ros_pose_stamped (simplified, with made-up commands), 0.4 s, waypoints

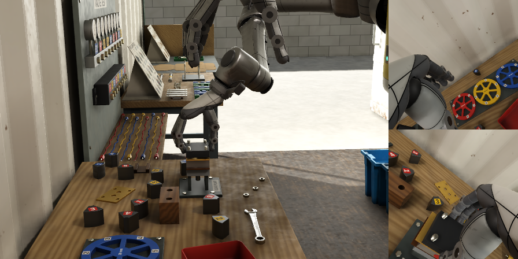R 550 -218 968, 0 0 -100, 100 1 0, 53, tips 13 15 134, 25 84 135, 6 85 135, -11 85 131. L 499 342 1265, 0 0 -100, -100 0 0, 104, tips 9 10 133, 25 -112 135, 6 -113 135, -11 -113 131. Base. Camera 571 1071 1349, -1 -97 -25, -100 2 -2
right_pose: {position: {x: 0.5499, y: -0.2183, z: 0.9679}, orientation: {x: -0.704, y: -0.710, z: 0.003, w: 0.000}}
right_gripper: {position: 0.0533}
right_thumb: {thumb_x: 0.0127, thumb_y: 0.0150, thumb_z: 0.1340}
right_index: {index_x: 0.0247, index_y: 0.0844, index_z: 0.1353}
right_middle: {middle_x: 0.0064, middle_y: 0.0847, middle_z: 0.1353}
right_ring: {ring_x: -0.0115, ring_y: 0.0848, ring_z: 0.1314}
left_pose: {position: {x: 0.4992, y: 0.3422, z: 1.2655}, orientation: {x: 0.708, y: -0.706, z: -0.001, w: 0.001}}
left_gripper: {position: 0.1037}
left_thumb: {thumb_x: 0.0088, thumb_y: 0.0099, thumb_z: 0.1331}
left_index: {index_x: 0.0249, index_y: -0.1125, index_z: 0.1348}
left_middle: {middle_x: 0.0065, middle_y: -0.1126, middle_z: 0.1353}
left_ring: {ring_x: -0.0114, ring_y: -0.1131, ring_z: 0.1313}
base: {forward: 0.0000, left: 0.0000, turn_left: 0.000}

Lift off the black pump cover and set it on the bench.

right_pose: {position: {x: 0.5505, y: -0.2185, z: 1.0011}, orientation: {x: -0.704, y: -0.710, z: 0.002, w: -0.001}}
right_gripper: {position: 0.0384}
right_thumb: {thumb_x: 0.0157, thumb_y: 0.0493, thumb_z: 0.1261}
right_index: {index_x: 0.0235, index_y: 0.0656, index_z: 0.1313}
right_middle: {middle_x: 0.0063, middle_y: 0.0719, middle_z: 0.1321}
right_ring: {ring_x: -0.0113, ring_y: 0.0790, ring_z: 0.1306}
left_pose: {position: {x: 0.4989, y: 0.3420, z: 1.2657}, orientation: {x: 0.708, y: -0.706, z: -0.001, w: 0.000}}
base: {forward: 0.0001, left: 0.0000, turn_left: 0.001}
